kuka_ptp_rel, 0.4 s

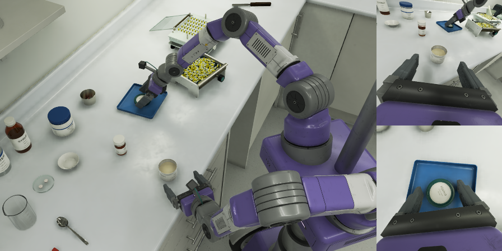R joints 72 51 28 82 124 -5 6, 462 -627 24, 59 -23 -77, -37 -93 0, 82. L joints -8 61 0 112 105 48 4, 435 -135 96, 17 -92 -35, -98 -18 0, 94. Torso joints 335. Camera 598 475 1061, -19 -64 -74, -95 30 -1

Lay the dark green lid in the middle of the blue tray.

R: PTP_REL {A1 0.72, A2 -1.83, A3 0.74, A4 1.66, A5 0.12, A6 -0.36, A7 0.23}
R: GRIP(93.8)
L: PTP_REL {A1 0.02, A2 -0.04, A3 -0.01, A4 0.09, A5 0.02, A6 0.04, A7 -0.07}
